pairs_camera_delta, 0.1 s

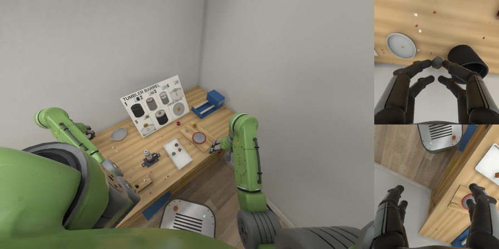R 195 152 638, 0 59 80, -92 -31 23, 126, tips 18 -74 147, 18 74 147, -18 74 147, -18 -74 147. L -577 73 714, -20 39 90, -73 55 -40, 19, tips 18 18 147, 18 -17 147, -18 -12 145, -18 11 145. Base. Camera 771, 0 -60 -80

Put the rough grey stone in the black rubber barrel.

R: position x=+0 y=+0 z=+0 | L: position x=-62 y=+9 z=-3 rotation rx=-0.1 ry=-3.6 rz=-3.6 grip=-14 thumb thumb_x=+0 thumb_y=-4 thumb_z=-1 index index_x=+0 index_y=+7 index_z=-2 middle middle_x=+0 middle_y=+0 middle_z=+0 ring ring_x=+0 ring_y=+0 ring_z=+0 | base forward=+0 left=+0 turn_left=+0.0
